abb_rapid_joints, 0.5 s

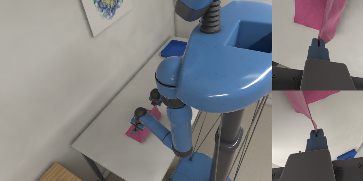R joints -30 -5 102 -28 -93 -58, 423 -136 940, 28 -38 -88, 95 0 31, 2. L joints -16 -11 111 -3 -81 -75, 422 130 940, 30 -4 -95, -95 1 -30, 2. Torso joints 838. Base. Camera -194 735 2086, 50 -54 -68, -82 -55 -16
T_ROB_R: MoveAbsJ [-30.4,-5.1,101.7,-28.2,-92.8,-58.2], vmax, fine, tool0;
T_ROB_R: g_MoveTo 1.9;
T_ROB_L: MoveAbsJ [-15.7,-11.4,110.5,-2.6,-81.4,-75.0], vmax, fine, tool0;
T_ROB_L: g_MoveTo 1.9;
Set_torso [838.1];
Set_base [0.0,0.0,0.0];

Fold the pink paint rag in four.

T_ROB_R: MoveAbsJ [-26.1,2.8,89.2,-27.4,-87.2,-60.0], vmax, fine, tool0;
T_ROB_R: g_MoveTo 0.0;
T_ROB_L: MoveAbsJ [-13.0,-2.7,98.3,-1.6,-79.1,-77.3], vmax, fine, tool0;
T_ROB_L: g_MoveTo 0.3;
Set_base [-0.1,0.0,0.0];
